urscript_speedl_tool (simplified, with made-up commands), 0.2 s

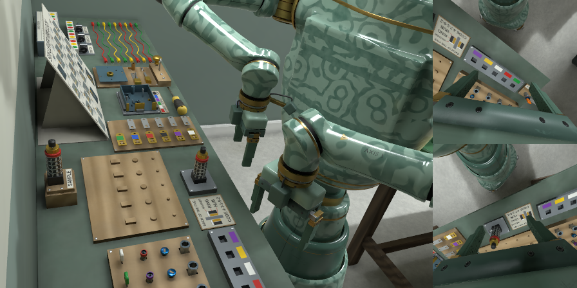R 144 539 785, 0 100 1, 16 1 -99, 90. L 203 543 547, 0 100 0, 69 0 -72, 110. Base. Camera 688, 8 56 82, 99 -15 0

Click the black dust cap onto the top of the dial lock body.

halt
